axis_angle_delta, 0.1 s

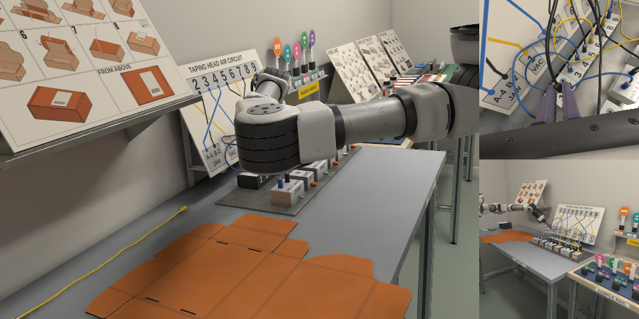R 773 -202 151, 50 -51 -70, -71 -71 0, 11. Base. Camera 219 797 458, 50 -81 -30, -86 -50 -9

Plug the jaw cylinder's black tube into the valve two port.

position: 0.2 -0.2 -2.0; rotation: 0.46 -0.89 0.07 0.4; gripper: 0.0
